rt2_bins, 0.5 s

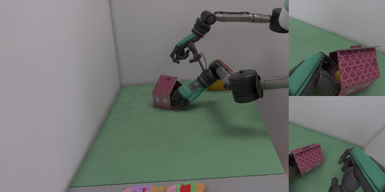R 643 -316 924, 3 26 -96, 100 -10 0, 25, tips 16 19 106, 16 75 108, 6 43 74, -9 40 66, -21 39 60. L 674 -180 799, 58 -42 -70, -59 -81 -1, 22, tips 15 -21 124, 16 -72 125, 7 -45 65, -10 -42 57, -22 -41 52. Base. Camera 356 1692 1375, 22 -94 -27, -97 -20 -12

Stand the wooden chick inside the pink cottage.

0 128 128 128 128 128 128 187 128 128 128 128 128 128 128 128 128 128 128 128 128 128 128 95 153 144 128 128 128 197 128 128 128 127 128 128 128 129 134 128 129 133 128 129 132 128 128 128
